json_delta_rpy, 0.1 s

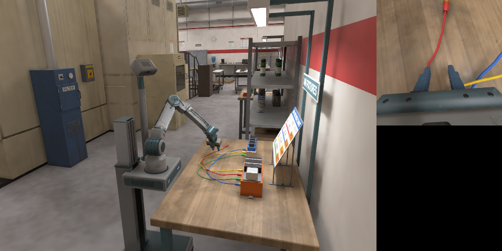R 392 453 41, 10 54 -84, 98 -19 -1, 36. Base. Camera 698 -1443 800, -26 92 -28, 96 26 -3

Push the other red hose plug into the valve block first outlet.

{"arm": {"position": {"x": 0.5, "y": 2.7, "z": 1.4}}}
